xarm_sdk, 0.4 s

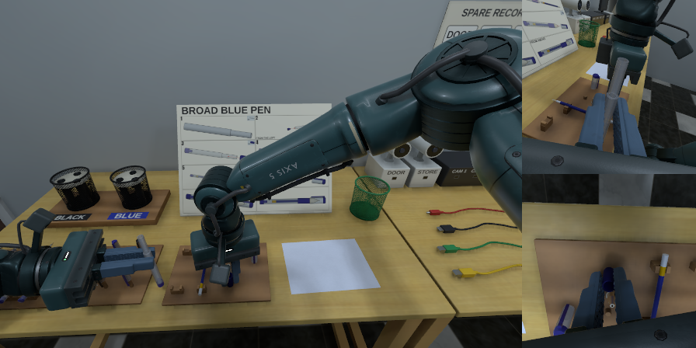R 399 48 24, 0 0 -100, -26 96 0, 12. L 383 180 107, 24 -95 -17, -97 -25 -1, 11. Base. Camera 119 -3 439, 84 -3 -54, -4 -100 0
right.set_servo_cartesian([399.1, 48.0, 23.9, 179.9, 0.3, -164.7])
right.set_gripper_position(95)
left.set_servo_cartesian([383.3, 180.1, 106.7, -177.7, -80.1, -77.9])
left.set_gripper_position(84)
base.move(0.0, 0.0, 0.0)

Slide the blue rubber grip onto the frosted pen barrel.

right.set_servo_cartesian([399.1, 48.0, 59.7, 180.0, 0.3, -164.7])
right.set_gripper_position(84)
left.set_servo_cartesian([383.3, 180.0, 106.7, -177.7, -80.1, -77.9])
left.set_gripper_position(0)
